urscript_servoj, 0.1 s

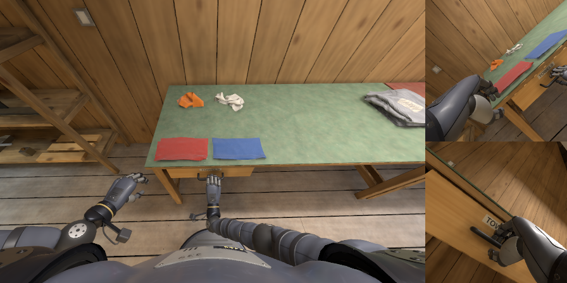R joints 14 -7 -83 29 -96 -84 145, 452 16 693, 91 2 -42, 42 1 91, 19, tips 15 29 124, 21 63 125, 4 63 125, -13 62 122, -28 65 109. L joints 24 91 -91 143 -53 -51 114, 323 269 912, 41 -10 -91, -88 21 -42, 22, tips 15 -28 124, 21 -66 125, 4 -66 125, -13 -66 122, -28 -68 109. Torso joints 748. Base. Head 0 52. Camera 125 0 1453, 62 0 -79, 0 -100 0
servoj([0.2462, -0.1175, -1.4502, 0.4998, -1.6747, -1.4710, 2.5339]) # right
rq_move(204) # right
set_thumb([0.015, 0.029, 0.124]) # right
set_index([0.021, 0.063, 0.125]) # right
set_middle([0.004, 0.063, 0.125]) # right
set_ring([-0.013, 0.062, 0.122]) # right
set_little([-0.028, 0.065, 0.109]) # right
servoj([0.4151, 1.5958, -1.5958, 2.4937, -0.9254, -0.8816, 1.9933]) # left
rq_move(195) # left
set_thumb([0.015, -0.028, 0.124]) # left
set_index([0.021, -0.066, 0.125]) # left
set_middle([0.004, -0.066, 0.125]) # left
set_ring([-0.013, -0.066, 0.122]) # left
set_little([-0.028, -0.068, 0.109]) # left
set_torso([0.748])
set_base([0.000, 0.000, 0.0000])
set_head([0.0005, 0.9069])

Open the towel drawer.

rq_move(222) # right
set_thumb([0.015, 0.032, 0.124]) # right
set_index([0.021, 0.058, 0.125]) # right
set_middle([0.004, 0.058, 0.125]) # right
set_ring([-0.013, 0.056, 0.122]) # right
set_little([-0.028, 0.060, 0.109]) # right
set_thumb([0.015, -0.027, 0.124]) # left
set_middle([0.004, -0.065, 0.125]) # left
set_base([0.000, 0.000, -0.0001])
